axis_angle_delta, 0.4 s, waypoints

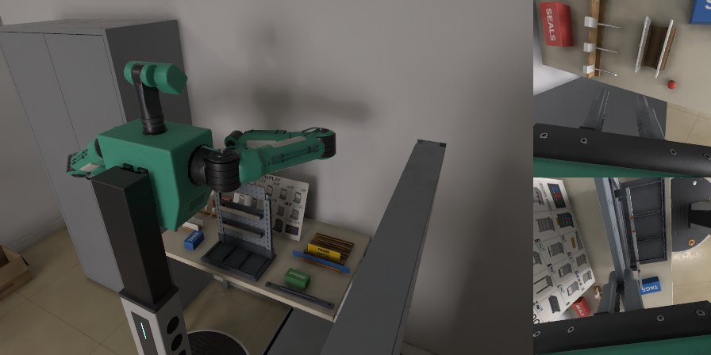R 408 -67 388, 4 0 -100, -100 0 -4, 7. L 448 350 185, 35 -1 -94, -94 2 -35, 36. Base. Camera -706 -856 1149, 76 44 -48, 49 -87 -4

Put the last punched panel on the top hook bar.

right position: 0.3 -0.2 -0.4; rotation: -0.04 1.00 -0.02 1.9; gripper: 0.0
left position: 0.0 0.0 0.0; rotation: 0.17 -0.98 -0.11 0.1
base: 0.0 0.0 0.0
